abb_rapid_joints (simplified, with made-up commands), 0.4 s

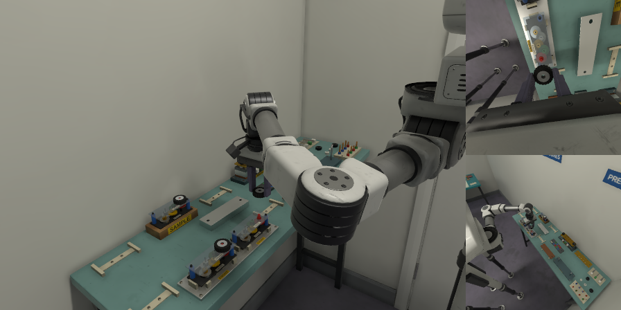R joints -84 89 80 129 85 98 44, 588 125 935, 1 0 -100, 100 1 1, 36. Torso joints 623. Base. Camera 160 734 1347, 60 -70 -39, -78 -63 -5
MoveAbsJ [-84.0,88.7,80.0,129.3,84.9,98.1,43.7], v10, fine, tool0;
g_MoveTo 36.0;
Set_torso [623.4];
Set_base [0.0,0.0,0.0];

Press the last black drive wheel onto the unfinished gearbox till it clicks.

MoveAbsJ [-85.5,88.3,81.0,129.4,85.8,98.0,45.8], v40, fine, tool0;
g_MoveTo 0.0;
Set_base [0.1,0.0,0.0];
